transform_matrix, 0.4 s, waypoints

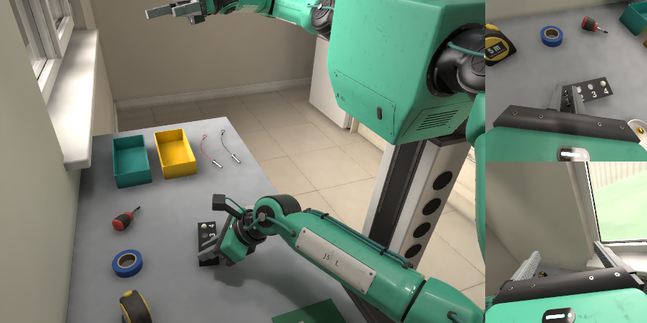R 543 -297 450, 88 46 -8, 45 -88 -16, 110. L 561 113 34, 59 -40 -70, -56 -83 0, 17. Camera 649 609 602, -27 -79 -56, -95 33 0
right matrix: 0.144 0.446 0.883 0.543 -0.111 -0.880 0.462 -0.297 0.983 -0.164 -0.078 0.450; gripper: 0.110
left matrix: 0.579 -0.561 0.592 0.561 -0.390 -0.828 -0.403 0.113 0.716 0.002 -0.698 0.034; gripper: 0.017

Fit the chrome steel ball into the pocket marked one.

right matrix: 0.143 0.446 0.884 0.544 -0.110 -0.880 0.462 -0.297 0.984 -0.164 -0.077 0.450
left matrix: 0.579 -0.561 0.592 0.560 -0.390 -0.828 -0.403 0.114 0.716 0.002 -0.698 0.037; gripper: 0.030
